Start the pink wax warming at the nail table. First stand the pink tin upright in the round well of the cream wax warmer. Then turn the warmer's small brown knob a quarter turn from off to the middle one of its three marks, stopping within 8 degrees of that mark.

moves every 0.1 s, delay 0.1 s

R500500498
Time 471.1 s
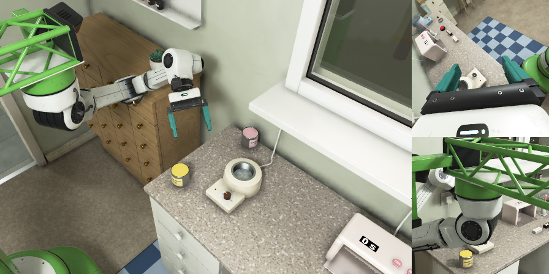C546 R492675423523559423403512481094e428694500

R501501498
hold
Re486505500
hold
R500501499e483503499
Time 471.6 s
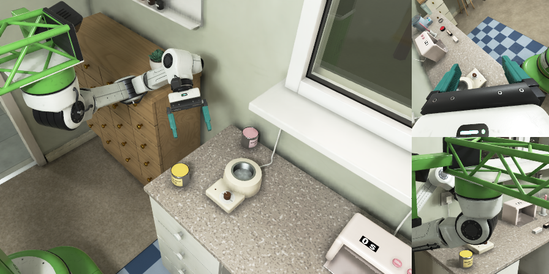C546 R492675423523559422403512481094e428694500

R500502499e483503498
Re482502497
Re483502497
Re482501497
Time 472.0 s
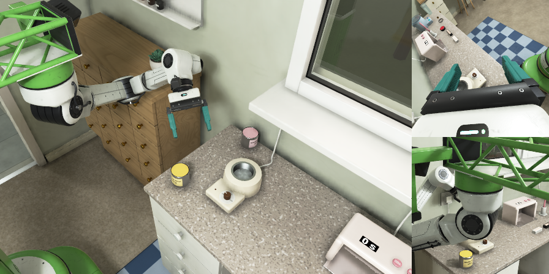C546 R492676424523559422403512481094e426693498

Re481500496
Re480499495
Re480499494
Re480498493
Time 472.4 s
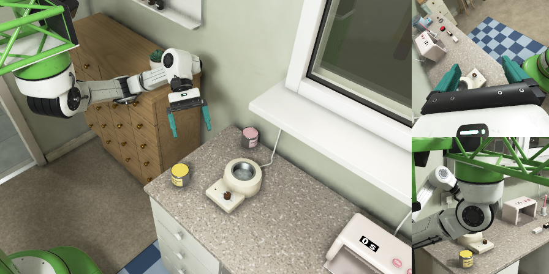C546 R492675424523559422403513481094e423691496

Re479497493
Re479496493
Re480496492
Re480495492
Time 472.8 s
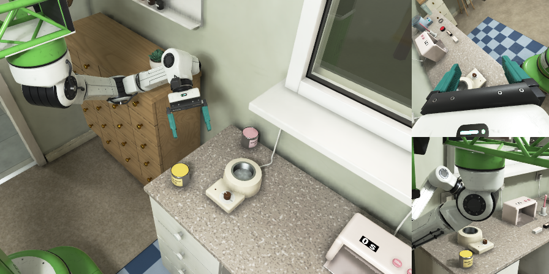C546 R492676423523559422403512481094e419689493

Re480494492
Re480494492
Re480493492
Re481492492
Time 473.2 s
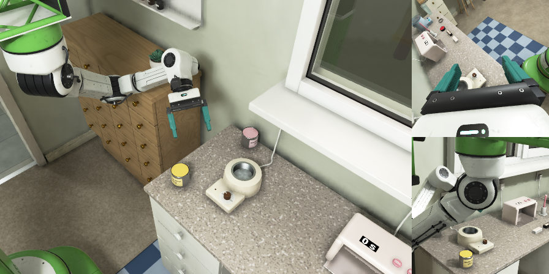C546 R492676424523559422403512481094e415686489

Re481492491
Re481491491
Re481490491
Re482489491
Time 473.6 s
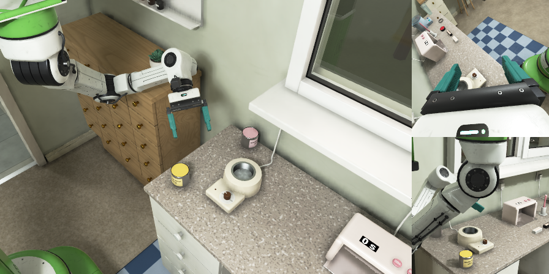C546 R492675423523559422403512481094e411682485

Re482488492
Re483488492
Re484488492
Re484487493
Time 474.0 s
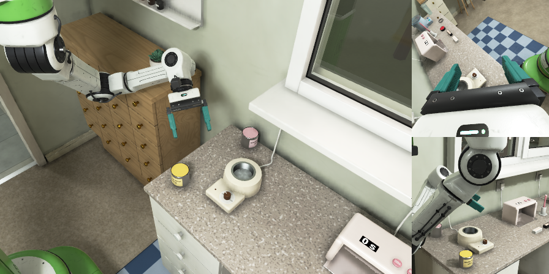C546 R492676423523559422403513481094e408677481

Re486488495
Re487490496
Re488492497
Re489492498
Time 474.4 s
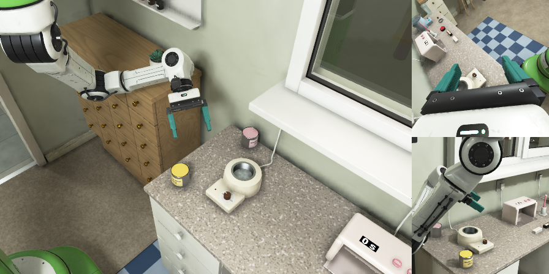C546 R492676423523559422403513481094e405673478

hold
Re491495500
R500499498
hold
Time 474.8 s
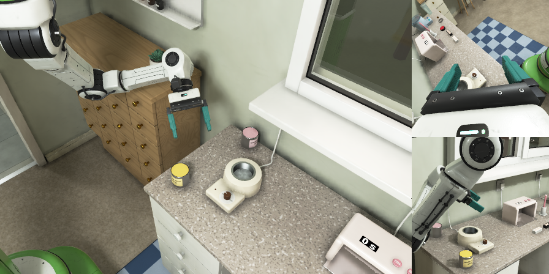C546 R492675423523559422403512481094e404671476

hold
hold
R506511506503493503492
R511523514505486506500
R517532524506478506500
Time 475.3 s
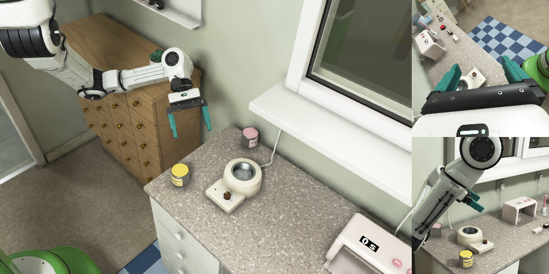C546 R493677425525560424403511477094e403671476

R522536532507471504500
R526536537507468501500e474510480
R528532539506467497500e476512475
R530529541505467493500e479515469
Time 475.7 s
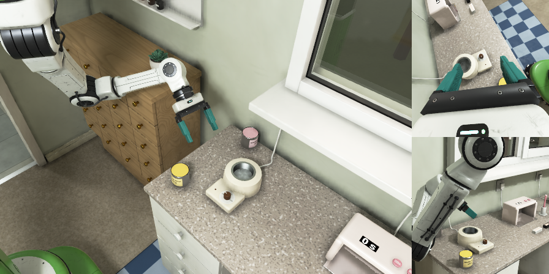C546 R502691437547568444418509443086e396675469

R531526541504467491500e485516465
R531523540503468490500e494515463
R531522539502467490500e503514462
R532521537500467492500
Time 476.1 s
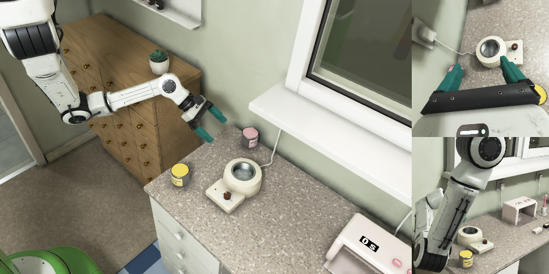C546 R515702455574562476455520413086e392682454

R531520533499467494500
R528520528498467496500
R525519524496467496500
R525518523494467496500
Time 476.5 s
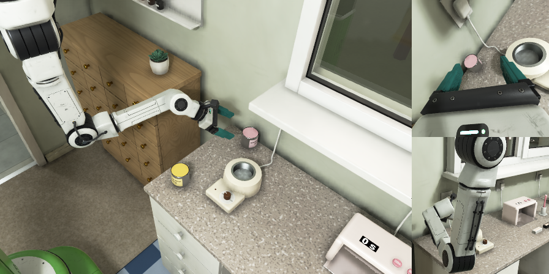C546 R529711470583555513502520402086e402687432

R525518520494466496500e568484432
R524517515493467496500e569475446
R521516512493469496500
R516513508494475496500
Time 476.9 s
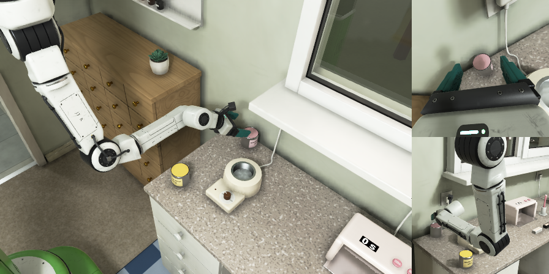C546 R539718480572553545548509413086e428681403

R512509503495482497500e546471486
R506505501497490498500e527483497
Re510495505
hold
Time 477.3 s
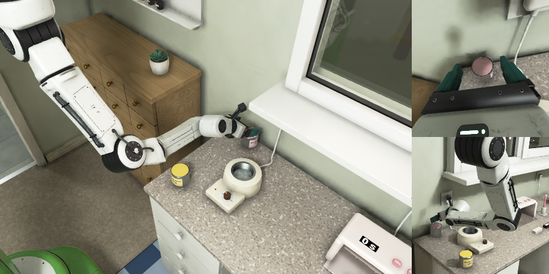C546 R545722482560554559570500428086e447669392

hold
hold
hold
R500500498
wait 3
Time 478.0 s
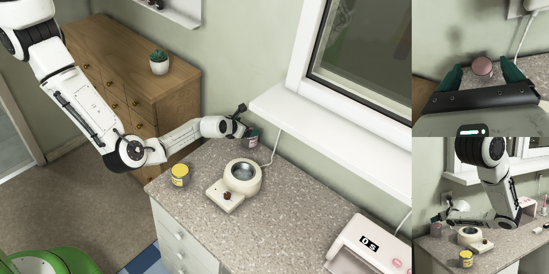C546 R545722482560554559570500429086e448668391

R505511504e505504519
R511522509e510504532
R513530513
R512531513
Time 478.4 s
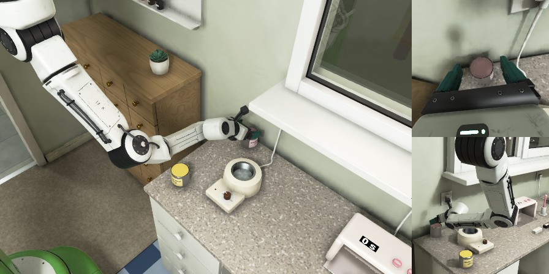C546 R548728485560554559570500429086e451668395

R508529510
R505524506
R502514502
hold
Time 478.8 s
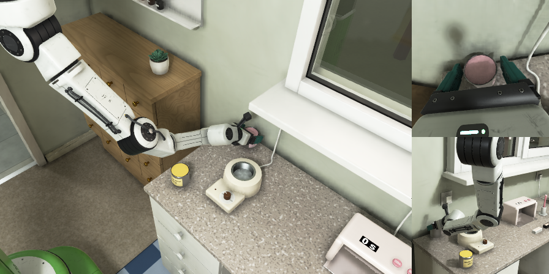C546 R551739489560554559570500429086e453669409

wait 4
R501499499
hold
hold
hold
R500499498500500500460
R500499498500500500460
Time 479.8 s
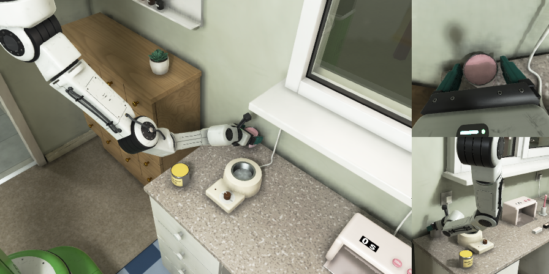C546 R551740490560554559570500429086e453669411

R501499499500500500460
hold
hold
R500500498501500500460
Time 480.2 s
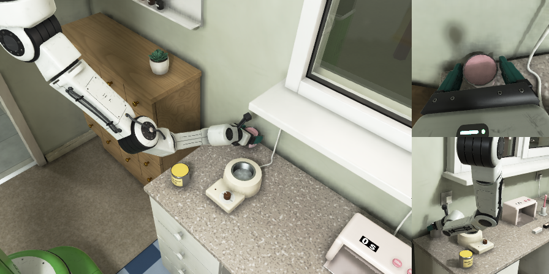C546 R552739490560555559570500429077e453669411

R500500498501500500460
R500500499500500500490
R499495495500500500490
R498485489500501500490
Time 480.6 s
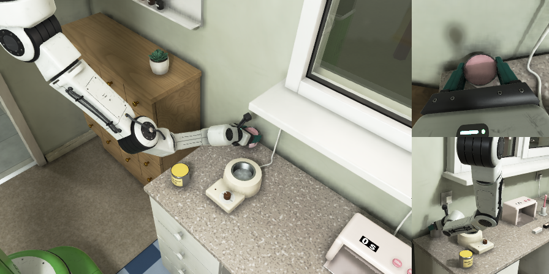C546 R552739489560554559570500429067e453669411

R499472481501502500500
R497463475501502500500
R495461468501503500500e489498465
R494464464500504500500e485499467
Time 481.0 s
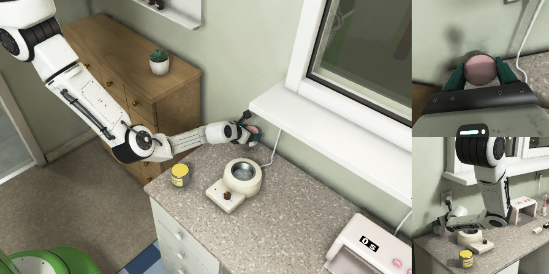C546 R550730483561554557568500427066e452668398

R494471460500504500500e483500470
R493479454500505500500e480500473
R492487451501506500500
R492494450501506500500
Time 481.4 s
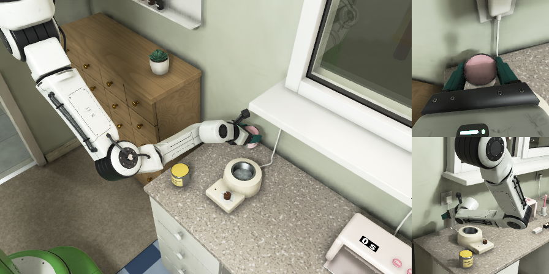C546 R546717466565555553563500422066e444666381

R492500450500506500500
R492503452500505500500
R493506459500504500500
R495509469
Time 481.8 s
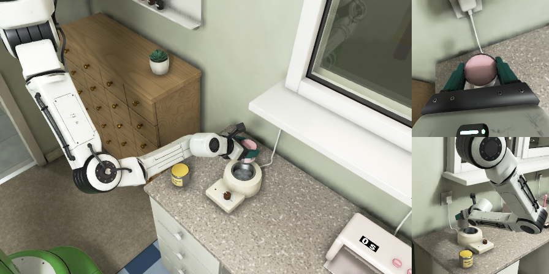C546 R542716446569555547556500417066e433664370

R497509481
R499505490
hold
hold
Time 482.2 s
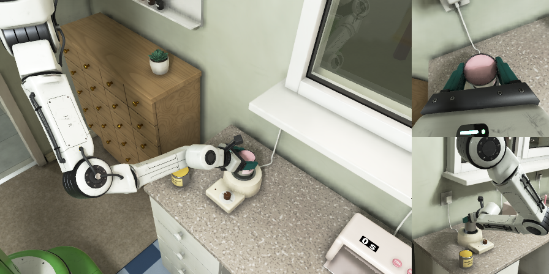C546 R540719437570555546554500416066e430663366

R500501499
hold
hold
R500503499
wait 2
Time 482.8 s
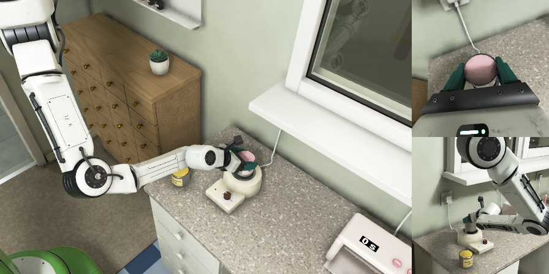C546 R540719437570555546554500416066e430663366

hold
R499506499
R499511499
R499513499
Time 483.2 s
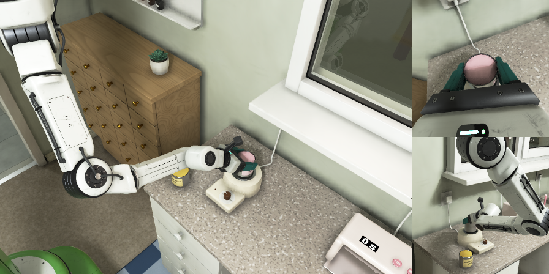C546 R540721437570555546554500416066e430664367

R499513499
R500514499
R500514499
R500513499
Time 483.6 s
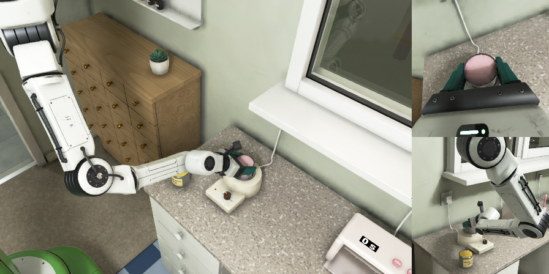C546 R540726437570555546554500416066e429666369

R499512499
R500508499
hold
hold
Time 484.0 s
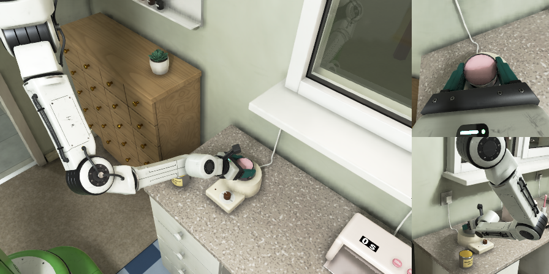C546 R540730437570555546554500416066e429668372

R501500498
R501500498500500500500
hold
hold
R500501499500500500519
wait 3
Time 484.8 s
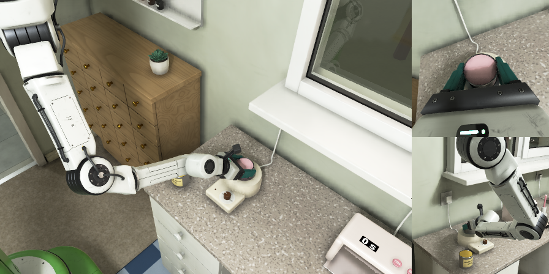C546 R540729437570555545554500416066e429668372

hold
hold
hold
hold
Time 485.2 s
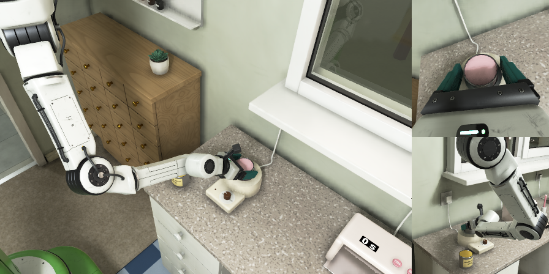C546 R540729437570555545554500416085e429668372

R499501498
R492498494500498501500
R484493488500496501500
R477493478499493502500
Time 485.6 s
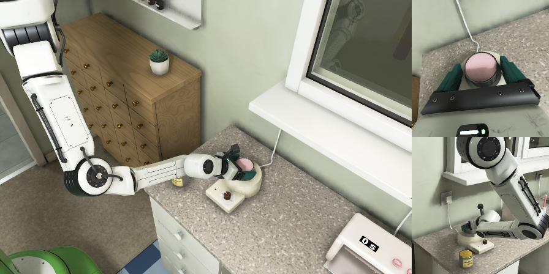C546 R538728436569555546556500417085e429667370

R472498469498491503500
R473506461497489504500
R477512459497488505500
R483513464498489504500
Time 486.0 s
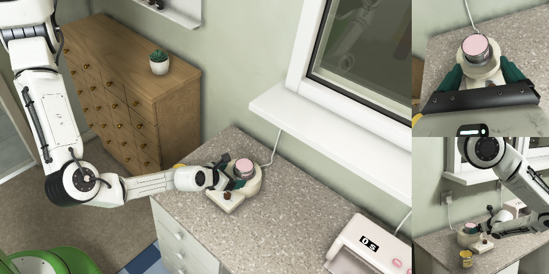C546 R526728423560560553566499425085e427654355

R488511473498491503500
R494507484
hold
R500502498
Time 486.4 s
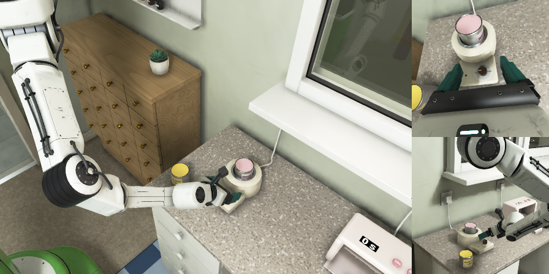C546 R522731414553563557573500432085e432643348

hold
R500502499500500500460
R502508501500499500460
R504516503500499500460
R504520503500499501460
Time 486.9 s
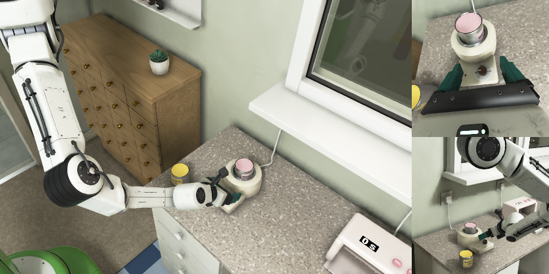C546 R522733414552563557574500432079e432643349

R502519502500500501462
R501517500
R501515501
R501510500
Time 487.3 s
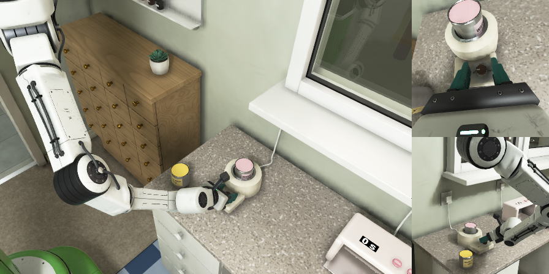C546 R523740415552563557574501432045e434648353

hold
hold
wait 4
R501502498
hold
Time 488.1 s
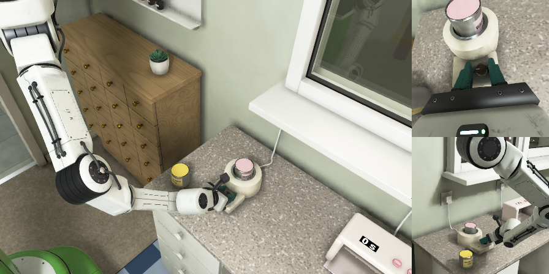C546 R523741415552564557574500432037e434649355

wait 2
R500503499500500500463
hold
R500502498
hold
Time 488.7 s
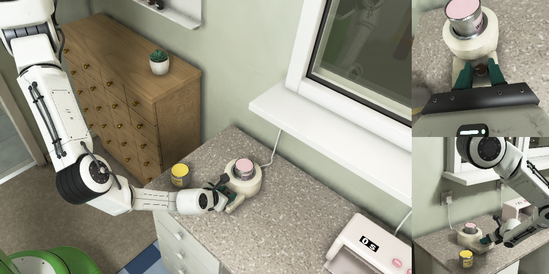C546 R523741415552564557574500432037e435650355

hold
hold
R501502499501501500500
R501502498501505500500
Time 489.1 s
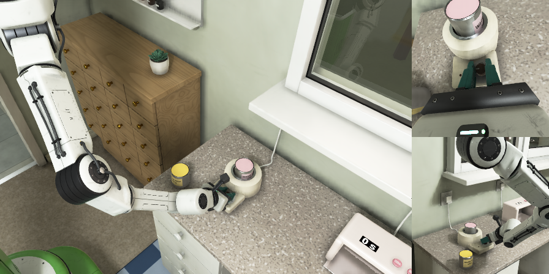C546 R523741415552564557574500432025e434650355

R501502498500509500500
R501502498500514500500
R501502498500518500500
R501502498501519501500e455541526
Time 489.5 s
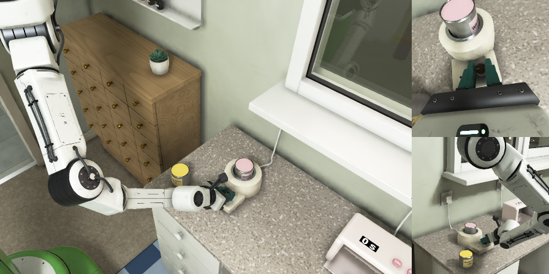C546 R524741415559563550564500423025e427655356

R501502498501519501500
R501502498501519501500
R502502498501519500500
R502503498501519500500
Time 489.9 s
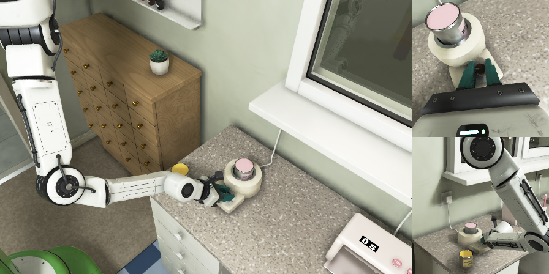C546 R524741414571563531540500408025e410670368

R502503498501519501500
R502503499501519501500
R502503499501519500500
R502503499501519500500
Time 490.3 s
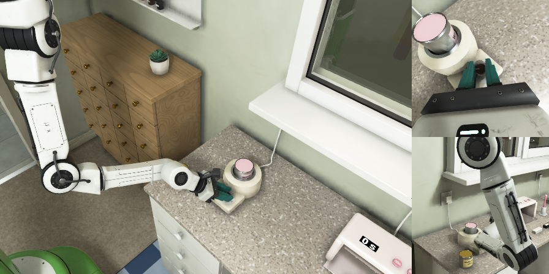C546 R524741413577563510512500401025e400682388

R503503499501519501500
R503503499501519501500
R503502499501519500500
R502502499501519500500
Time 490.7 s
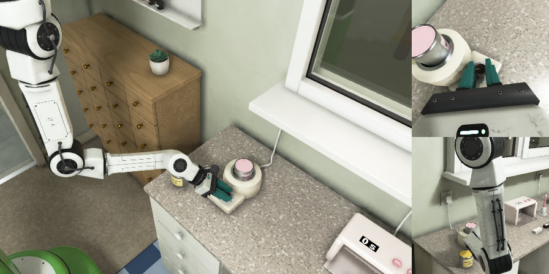C546 R524741413576564487483500401024e399687406

R502502499501518500500
R502502499501518500500
R502502499501519500500
R502502499501519500500
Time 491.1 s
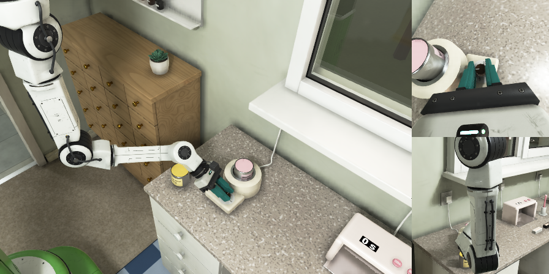C546 R523741412570564467457500410024e403688416

R502502500500517500500
R502502500500513500500
R502502500501509500500
hold
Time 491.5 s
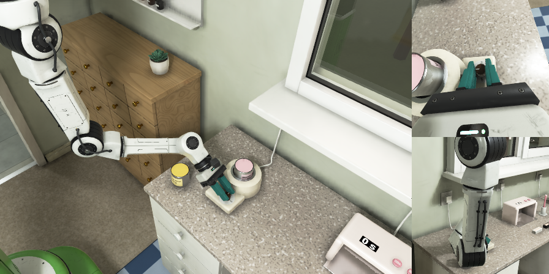C546 R523741411559563450435500424024e409687426

hold
R500501499500500500500
hold
hold
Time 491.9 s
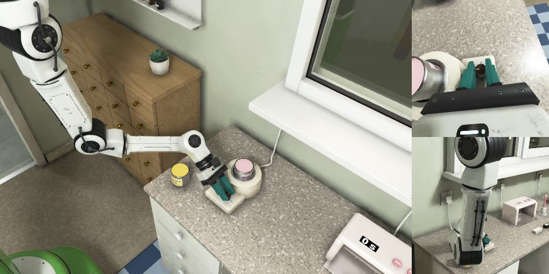C546 R523741411557564448432500426024e410687427

hold
R501501499500500500510
R501501499500500500509
hold
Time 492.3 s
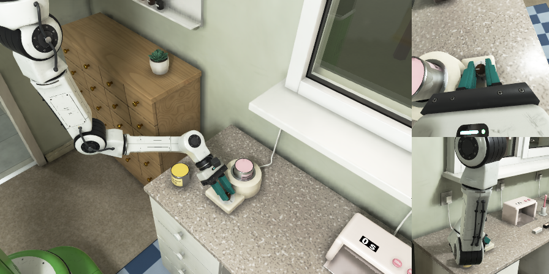C546 R523741411557564448432500426024e410687427

hold
hold
R500495500
R499486502501499500500
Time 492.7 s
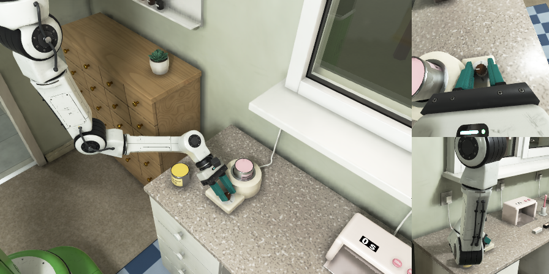C546 R523741411557564448432500426033e410687427

R496475501
R493466498
R490462495
R488460493
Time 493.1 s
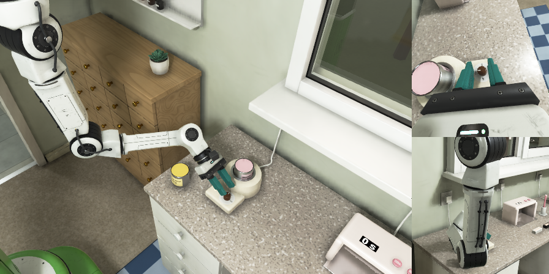C546 R521731412558564449433501426033e407688423

R490465493
R493473494
R496484496
hold
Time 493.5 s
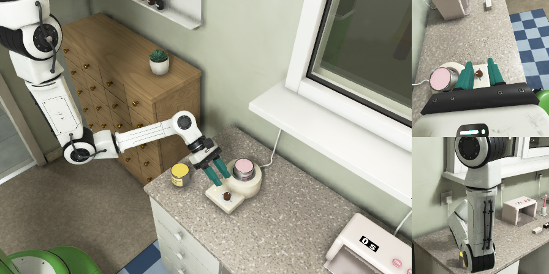C546 R517716410558564449433501426033e403688418

R500500498
hold
hold
hold
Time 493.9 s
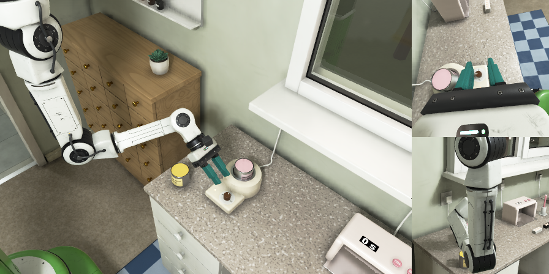C546 R516714410557564449433501426033e403688417

R501501499
R501500499
hold
hold
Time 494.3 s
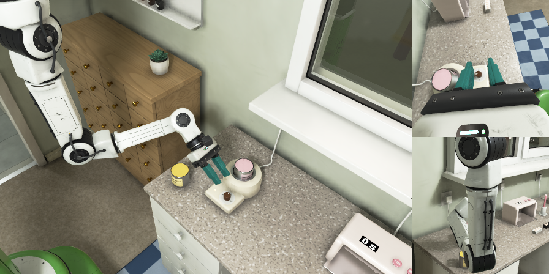C546 R516714410557564449433501426033e403688418

hold
hold
hold
hold
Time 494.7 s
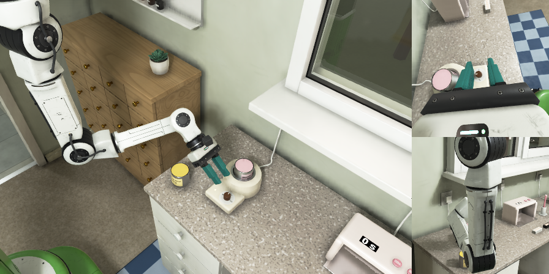C546 R516714410557564449433501426033e403688418

hold
hold
hold
hold
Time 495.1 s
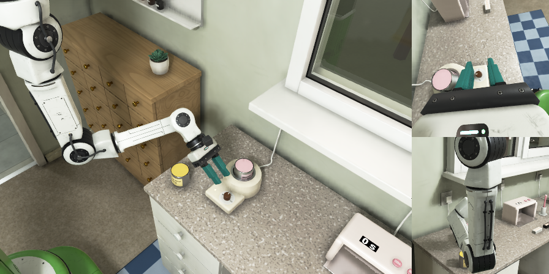C546 R516714410557564449433501426033e403688418

hold
hold
hold
hold
